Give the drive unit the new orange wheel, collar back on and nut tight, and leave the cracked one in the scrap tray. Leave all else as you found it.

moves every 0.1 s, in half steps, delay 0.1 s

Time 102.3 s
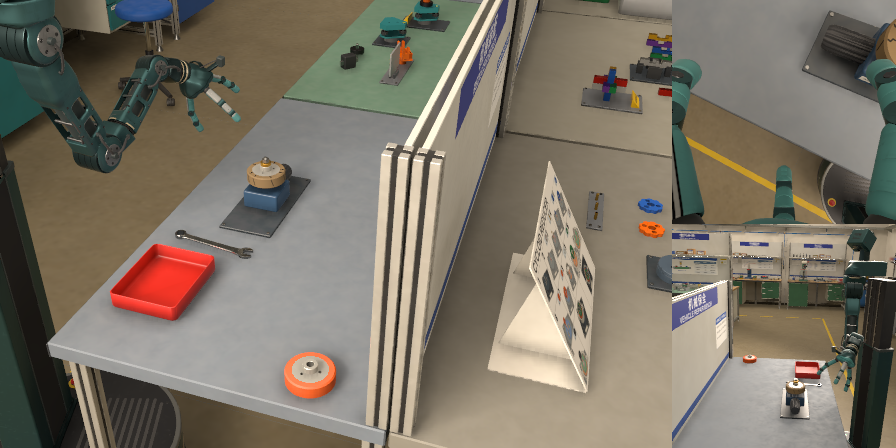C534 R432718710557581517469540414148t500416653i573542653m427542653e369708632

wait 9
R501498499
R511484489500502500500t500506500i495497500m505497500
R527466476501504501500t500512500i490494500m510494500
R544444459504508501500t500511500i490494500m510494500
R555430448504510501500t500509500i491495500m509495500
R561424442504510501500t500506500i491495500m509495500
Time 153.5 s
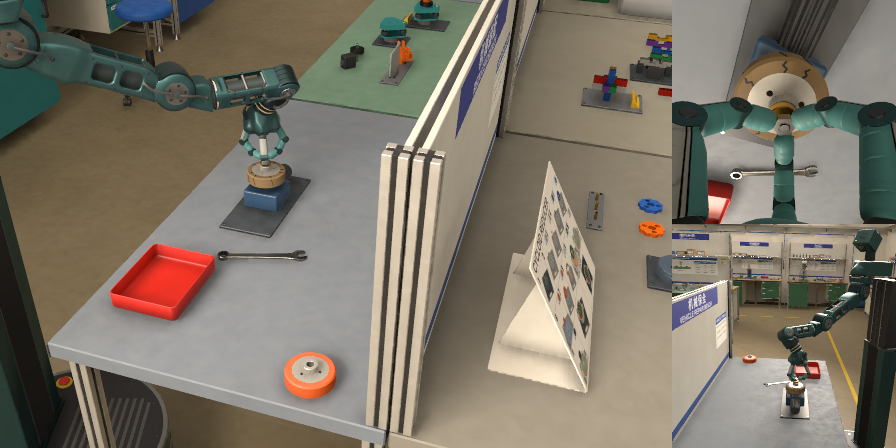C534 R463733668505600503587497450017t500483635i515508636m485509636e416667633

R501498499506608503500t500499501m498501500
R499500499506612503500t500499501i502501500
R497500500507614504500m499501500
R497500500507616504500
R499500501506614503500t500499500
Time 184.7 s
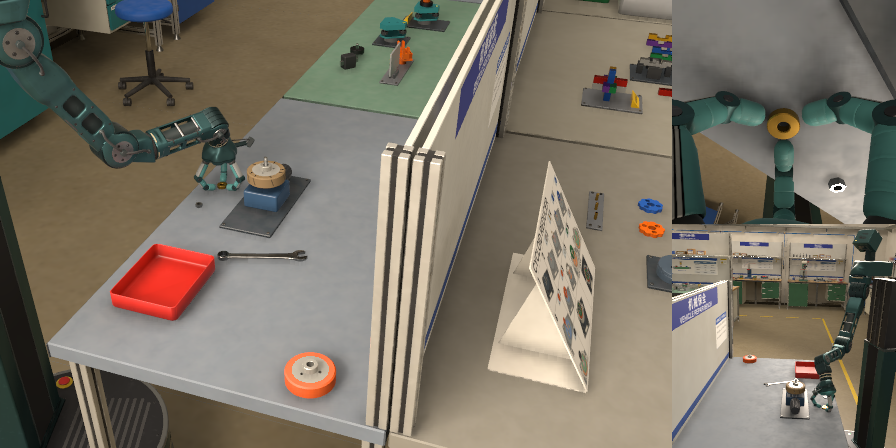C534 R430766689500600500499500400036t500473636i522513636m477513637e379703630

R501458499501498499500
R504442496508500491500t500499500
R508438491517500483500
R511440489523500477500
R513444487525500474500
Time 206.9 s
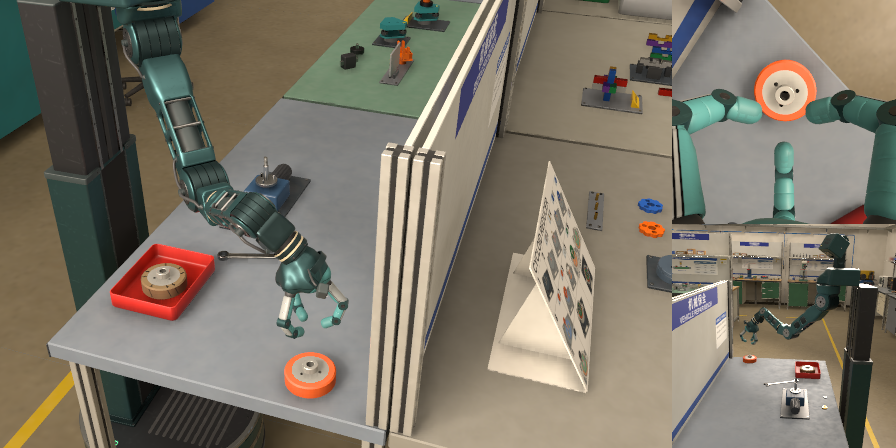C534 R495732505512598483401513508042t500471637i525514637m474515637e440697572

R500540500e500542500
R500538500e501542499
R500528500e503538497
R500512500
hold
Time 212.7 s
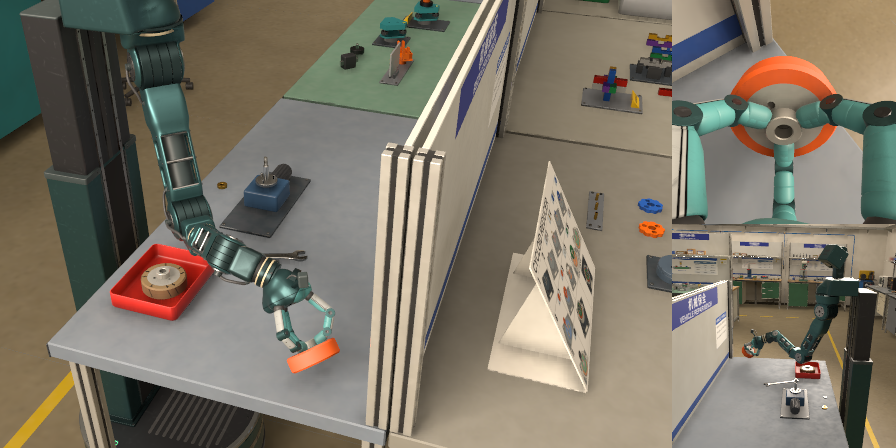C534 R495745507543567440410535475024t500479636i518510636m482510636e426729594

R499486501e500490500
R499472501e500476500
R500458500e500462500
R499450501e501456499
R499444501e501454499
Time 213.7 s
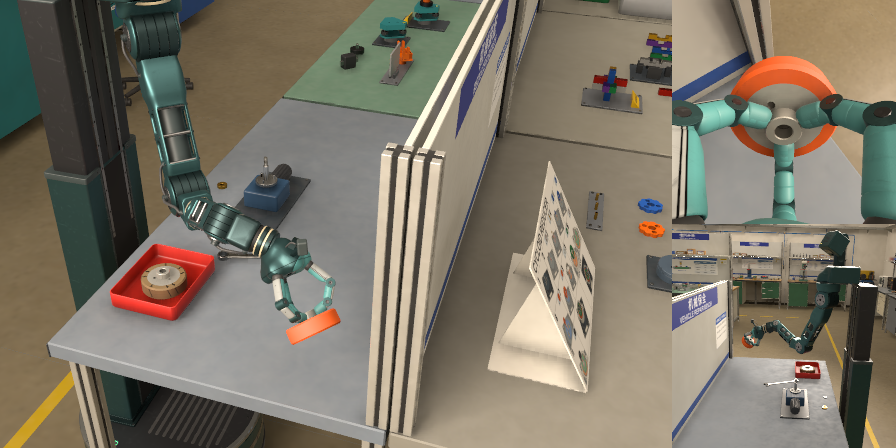C534 R495726507543567440410535475024t500479636i518510636m482510636e426713594

R499456501e500458500
R499456501e500458500
R499454501e500456500
R500454500e500456500
R500454500e500456500
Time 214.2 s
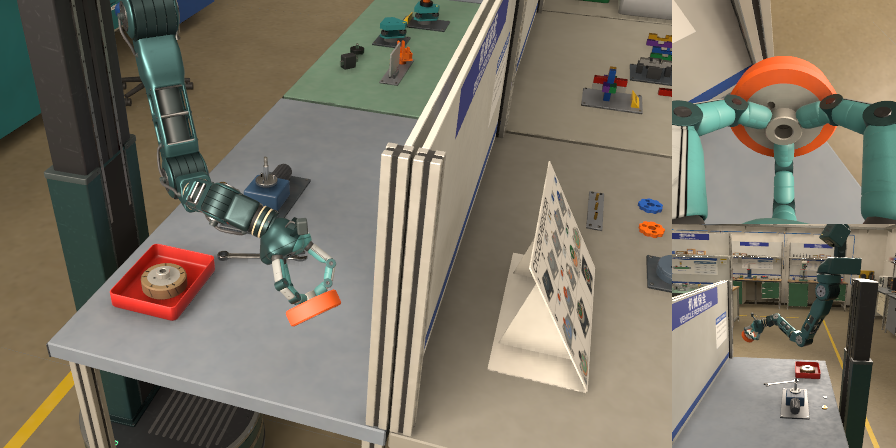C534 R495715507543567440410535475024t500479636i518510636m482510636e426702594

R499454501e500456500
R499458501e500456503
R499468501e499460504
R499480501e500474503
hold
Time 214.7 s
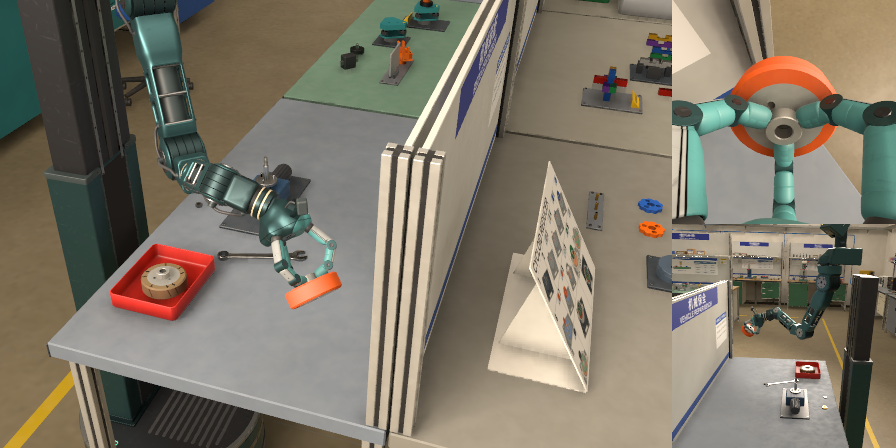C534 R495705506543567440410535475024t500479636i518510636m482510636e426690594

hold
hold
hold
hold
B497500505
B490500515
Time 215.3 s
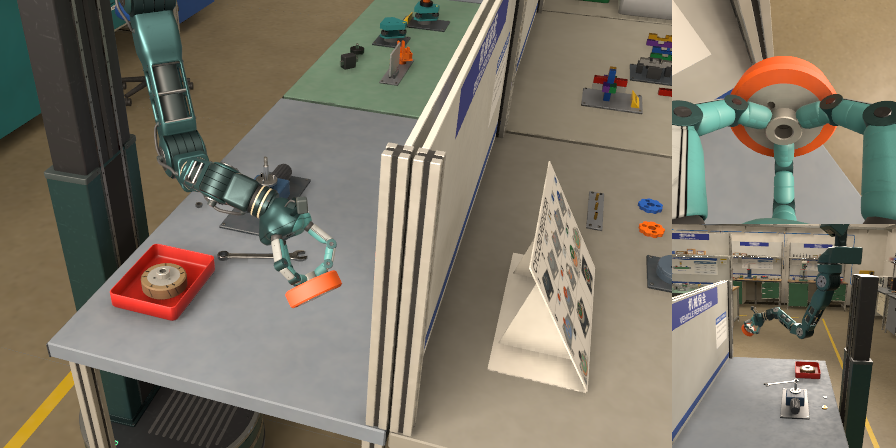C534 R495705506543567440410535475024t500479636i518510636m482510636e426689594

B482500528
R497494506 B474499540
B468498551
R496494507 B462498560
B457497566
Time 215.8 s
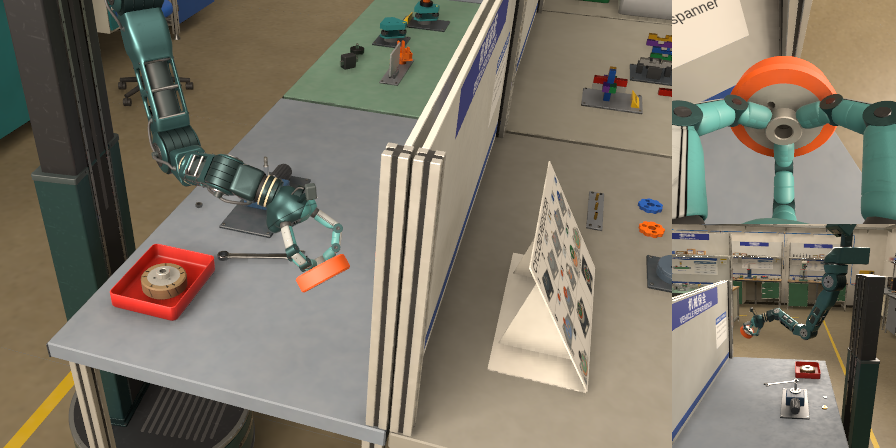C534 R500705521550567445413535465024t500479636i518510636m482510636e420689601

B452497573
B450496577
R496496501 B449496579
Rt500510494i483490486m517491488 B449496580
B450496577
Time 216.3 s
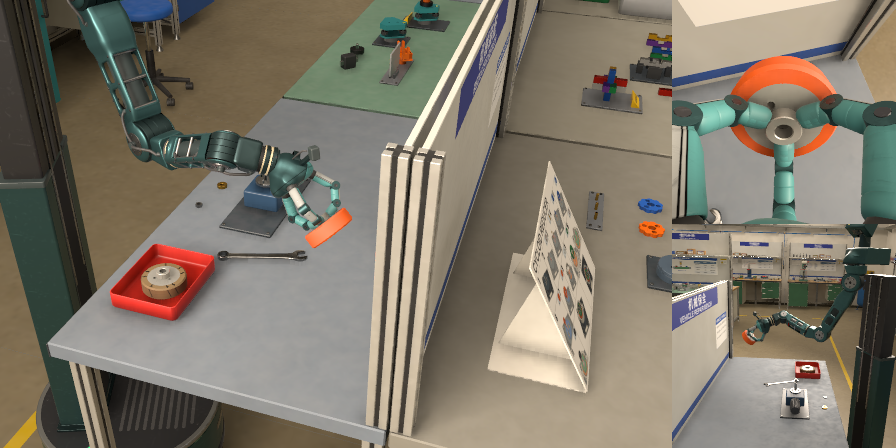C534 R501705559563567460426535443024t500479636i518510636m482510636e404689614

B451496574
B454497569
B460497562
R500496497 B466498554
R501498499 B472498544
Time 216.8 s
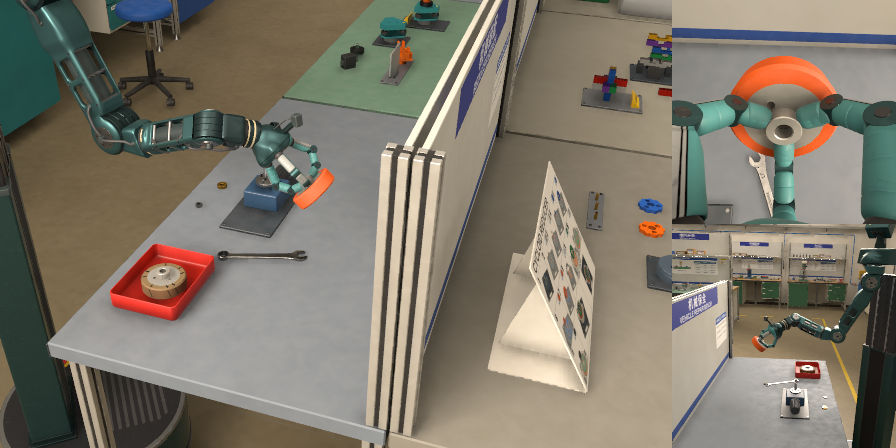C534 R492705594571567478444535425024t500479636i518510636m482510636e384689622

B479499531
B486499520
R503500497 B494499510
hold
hold
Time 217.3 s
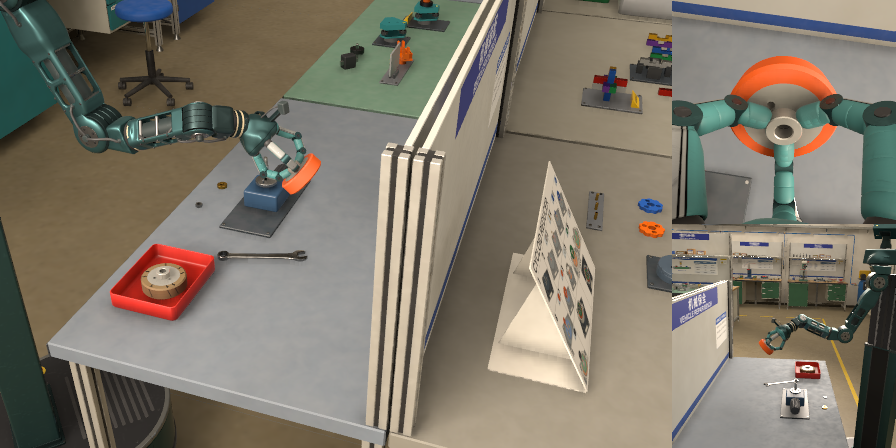C534 R486705607573567486452535420024t500479636i518510636m482510636e375689623

hold
hold
hold
hold
hold
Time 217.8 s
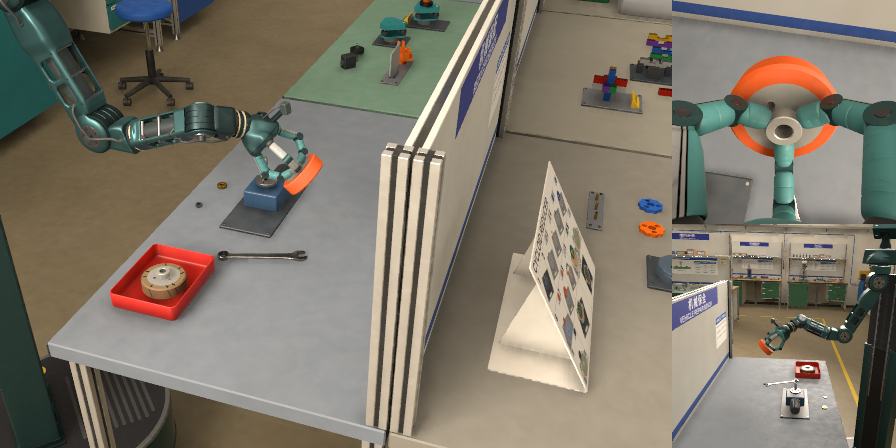C534 R486705607573567486452535420024t500479636i518510636m482510636e376689624

hold
R487498533506500492500
R473500564511500480500
R459504589518500479500
R456506598521500484500
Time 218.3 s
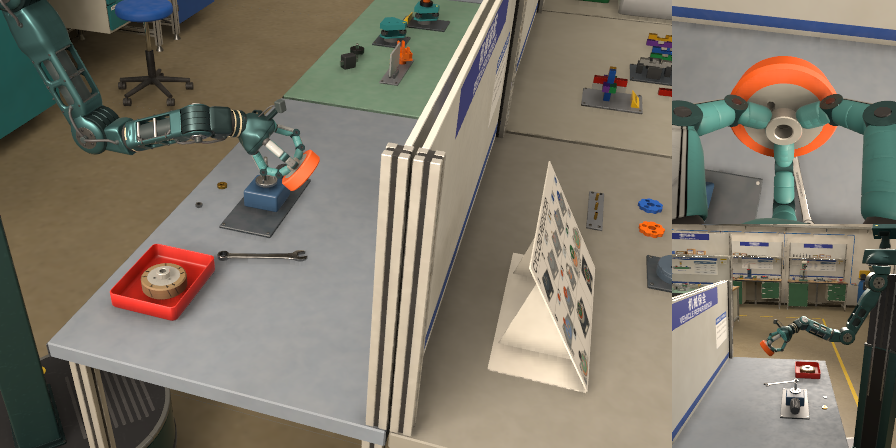C534 R484705613577563489454541421024t500479636i518510636m482510636e370692627

R458510602523498497500
R463516599524498510500
R469516588520498523500
R473514575517498531500
R477510562513500535500
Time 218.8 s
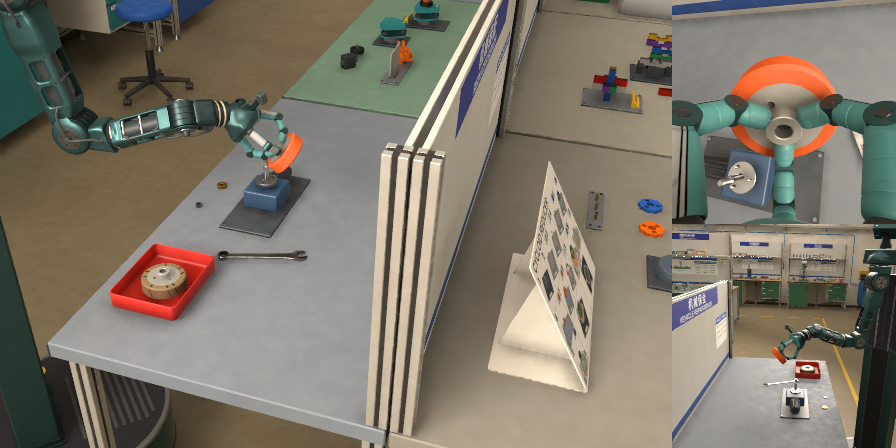C534 R474709639576565501454555431024t500479636i518510636m482510636e358696634

R480510554509500537500
R483510548504500538500
R485508547504502538500
R486508542503502540500
R487510541500502540500
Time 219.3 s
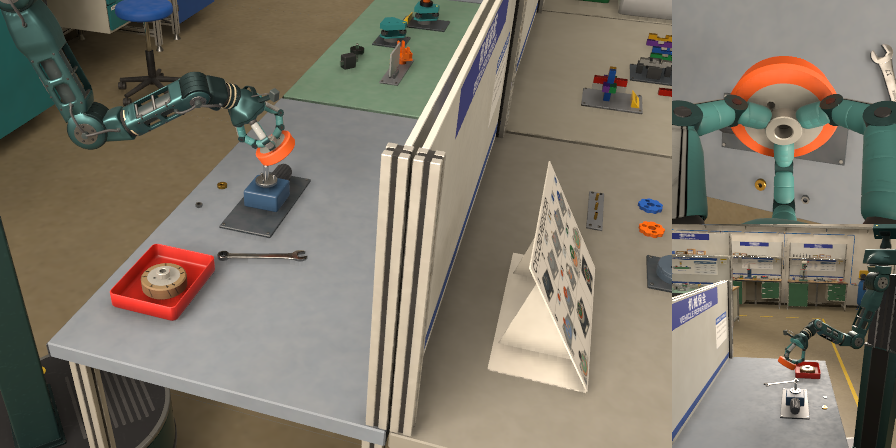C534 R468713654550587506437541435024t500479636i518510636m482510636e367694637

R489510540497502540500
R489510540496502538500
R489512537494502537500
R487512535496502535500
R490510530496500530500
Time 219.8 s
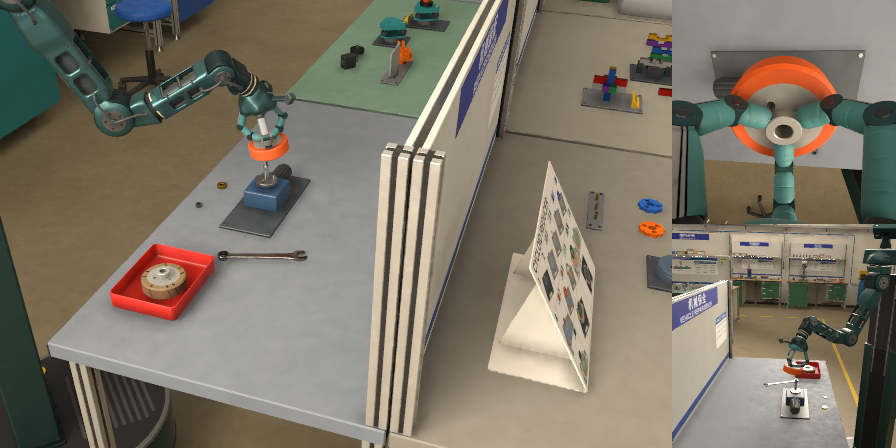C534 R465717664517599503425514435024t500479636i518510636m482510636e381687642

R494506520496500521500
R497502511497500511500
hold
hold
hold
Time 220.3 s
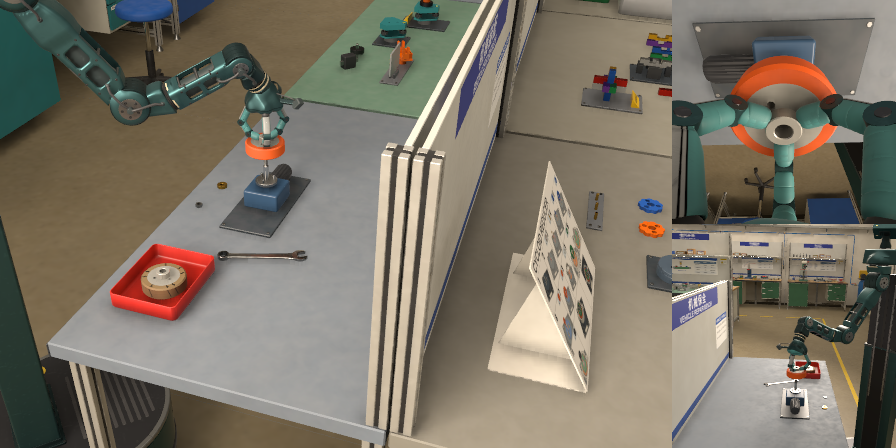C534 R463719669500600500424499436024t500479636i518510636m482510636e388683646

hold
R499506499
R499516499
R499524499
R499524499501502499500
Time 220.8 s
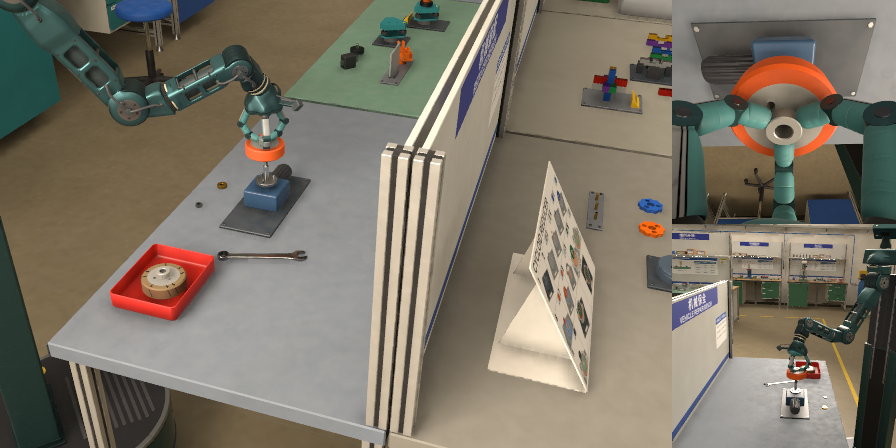C534 R463721668500600500424500436024t500479636i518510636m482510636e387683646

R499518499
R499510499
R499504499
hold
hold
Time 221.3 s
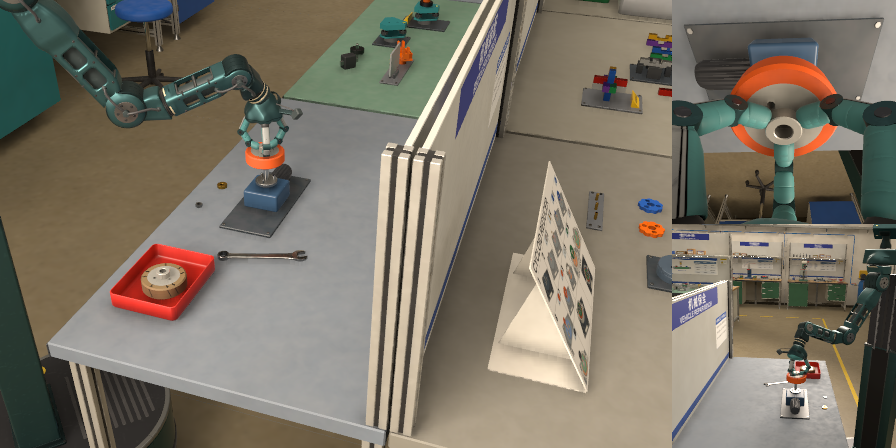C534 R463726668500600500423500436024t500479636i518510636m482510636e386684645

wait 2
R500504500
R500514500
R499528501
R499538501
R500538500
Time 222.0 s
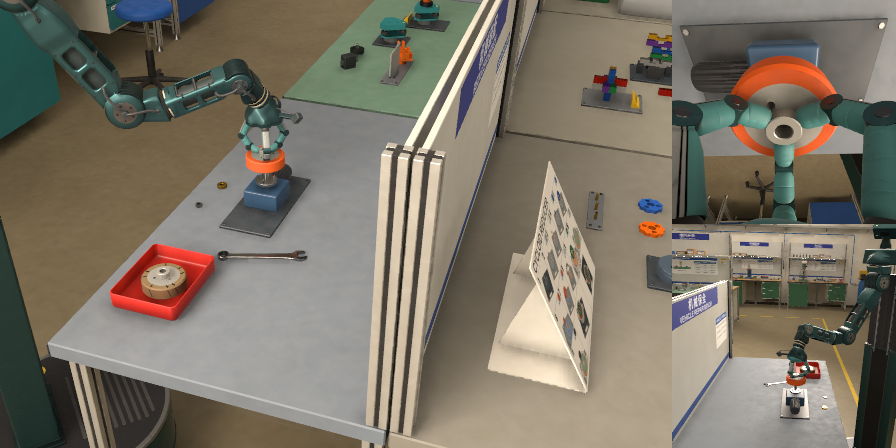C534 R463730668500600500423500436024t500479636i518510636m482510636e385685645

R499534499t500509495m517492488
R499528499m517492487
R497522500
R497514500
R497510500
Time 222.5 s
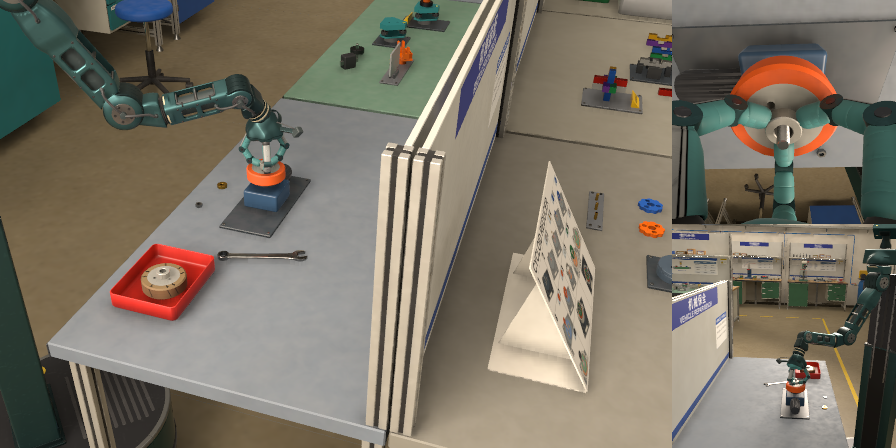C534 R463738668500600500423501436024t500479636i518510636m483510636e384685645

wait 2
R497502500t500507496i486492490m513493491
Rt500502499i495497497m505498497
Rt500499500i500500501m500500501
Rt500499500i501501500m499501500
Rt500498500i502501500m498501500
Rt500498500i502501500m498501500
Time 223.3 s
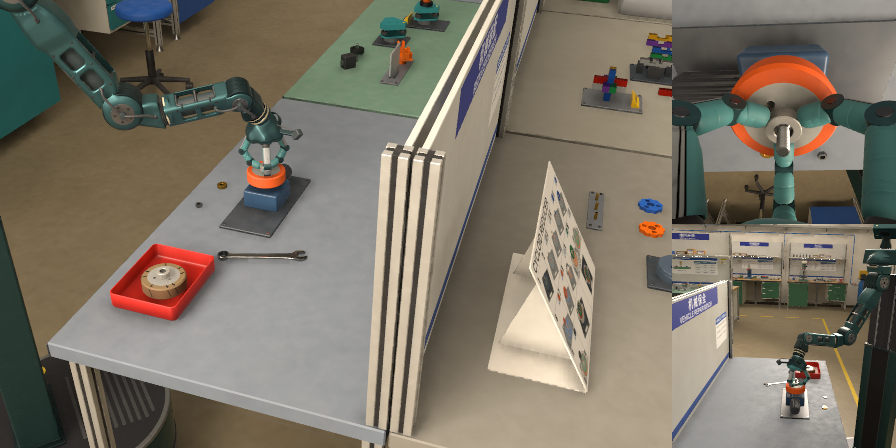C534 R463740668501600501423501436027t500477636i519511636m482511636e384685645

Rt500495500i505503500m495503500
Rt500495500i505503500m494503500
R500502500t500495500i506503500m494504500
Rt500496501i504502501m495503501
R500500500i503502501
R500488500t500496501i501501501m499501501
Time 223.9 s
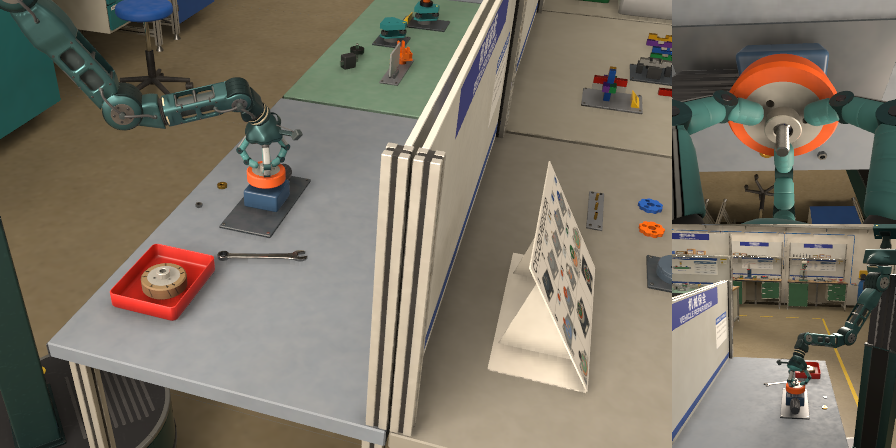C534 R462740668500600500423501436039t500472636i524514635m476514636e384685645

R503472500t500501501i499500501m501499501
R503450500t500507498i495497498m505497498
R501438501t500513495i488493493m512493493
R497440503501498493500t500501500i499500500m501500500
R490448504504498482500i503502502
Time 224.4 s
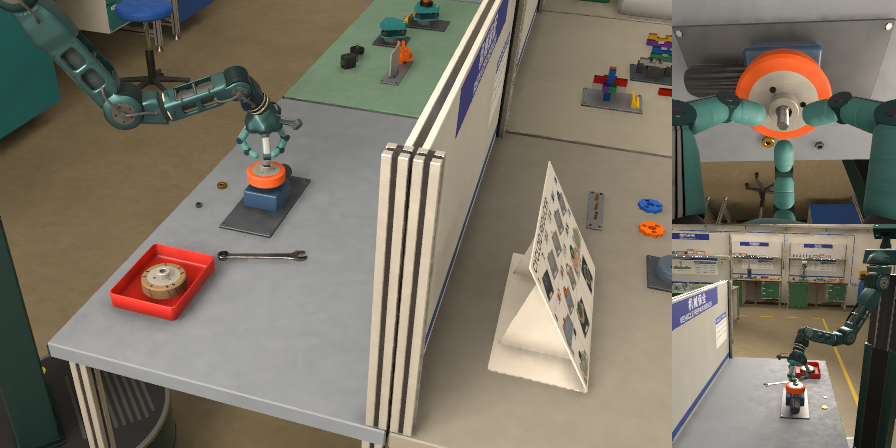C534 R463731668501600500423501436031t500476635i521512634m479512634e385685645

R482466507507498473500
R479482510508496466500
R477492511510496462500
R477494511511496460500
R476498513513496462500
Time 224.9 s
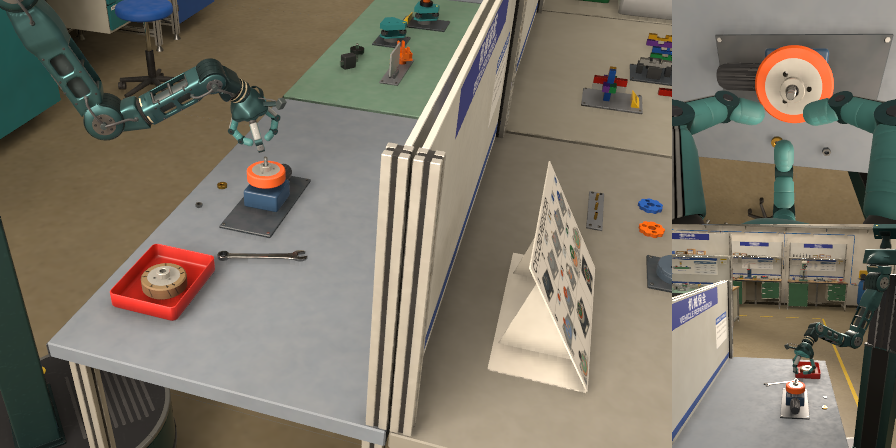C534 R459723670526596507428524435037t500473637i523513636m477513636e370692643

R476502513511494463500
R475506514511494463500
R473508516513494462500
R468514518513494462500
R460520520513492465500
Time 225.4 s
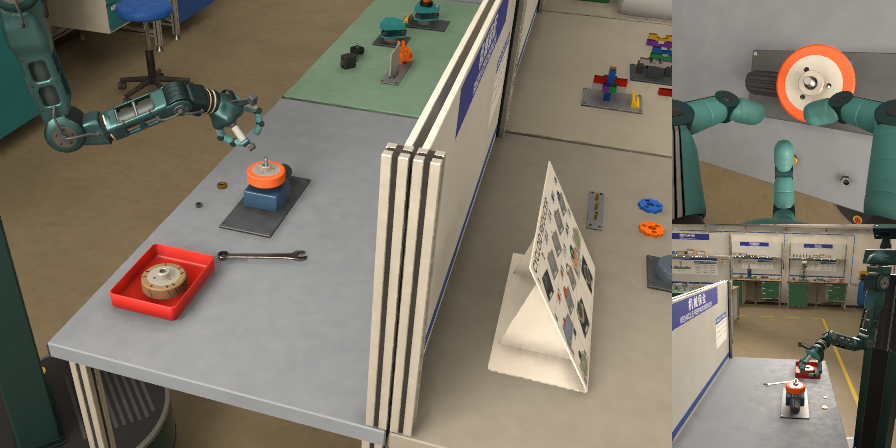C534 R454723675556581519445553436037t500473637i523514636m477513636e348697639

R449538528507488479500
R443554534500486497500
R451556535493486516500
R462550530487488527500
R473542524483490534500
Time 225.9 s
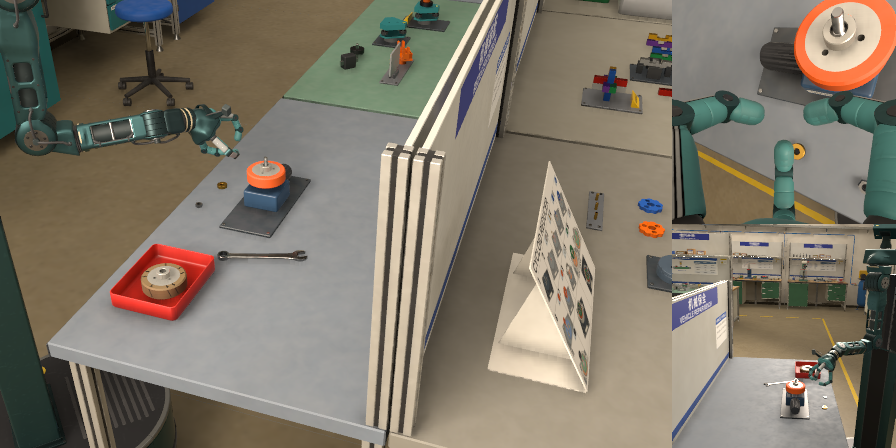C534 R441733682562573528458561433037t500473637i523514636m477513636e335698635

R476540518483492537500
R480538514483494537500
R480540514480494537500
R483542514480494537500
R484544516482494535500
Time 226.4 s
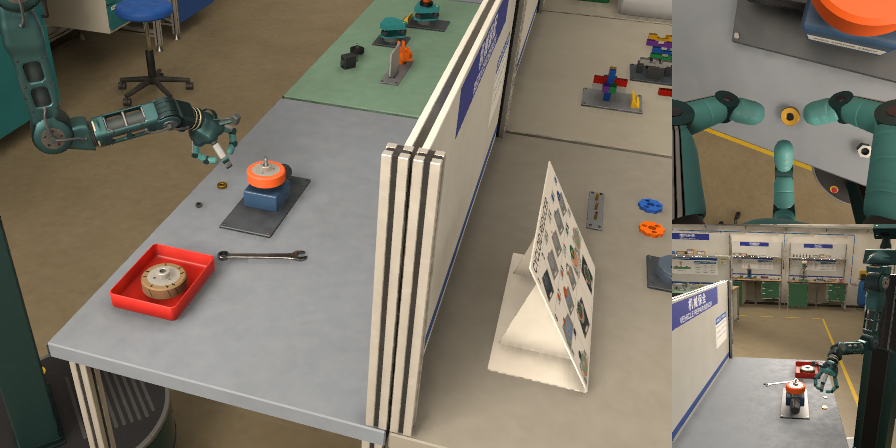C534 R434744687534592518448535422037t500473637i523514636m477513636e344698638

R487538513486496528500
R492526509489496520500
R494514503493498510500
hold
hold
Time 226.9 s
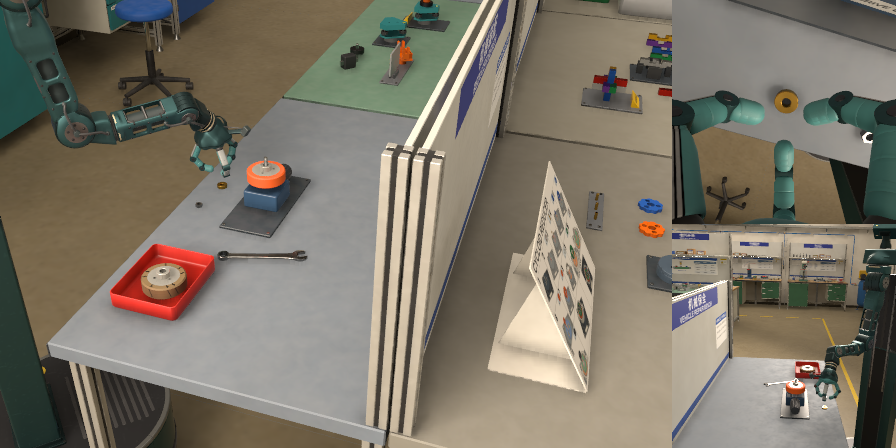C534 R430753689512599507445513417037t500473637i523514636m477513636e353697643

hold
R501512501497500506500
R503528503493500513500
R506544503492500517500
R504554501492500517500
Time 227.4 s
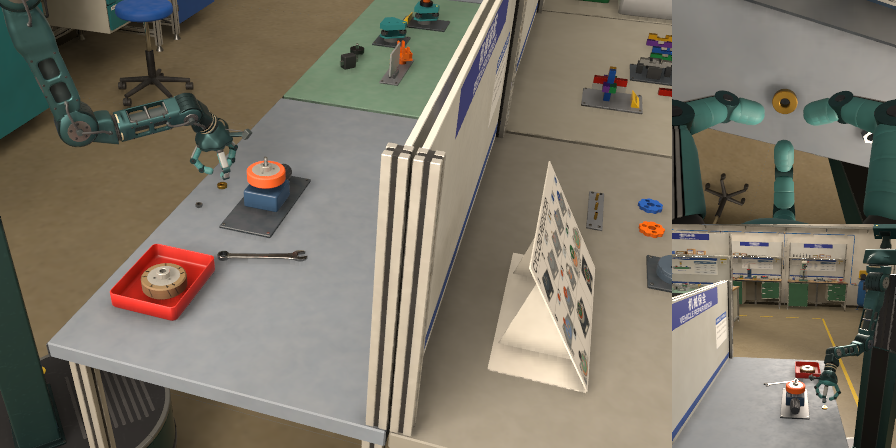C534 R430756689508600504445508417037t500473637i523514636m477513636e356696644

R501546501494500511500
R499532501t500504500i498499500m502499500
R499516499t500507500i496498500m504498500
R499508499t500506500
Rt500504500i496498500m504498500
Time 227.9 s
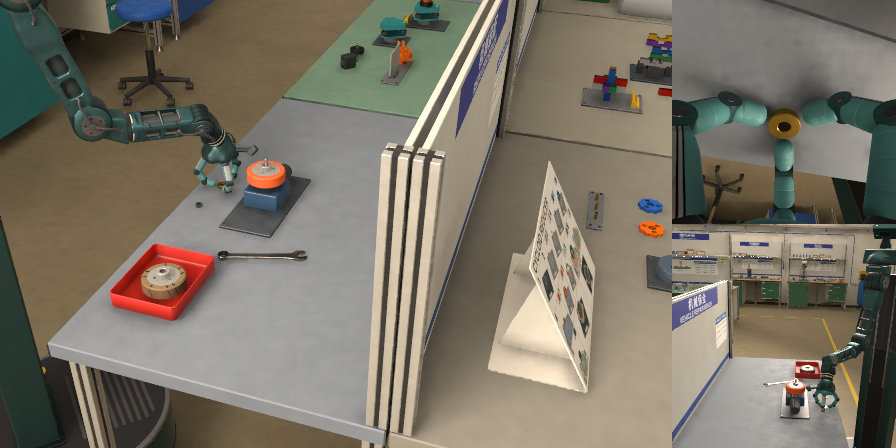C534 R430766689500600500444500417033t500476637i522513636m478513636e362694647

Rt500503500i496498500m504498500
Ri496498500m504498500
Rt500498500i499500500m501500500
Rt500500498i497498498m503498498
Rt500501498i496498497m504498497
Rt500503498i495497497m505497497
hold
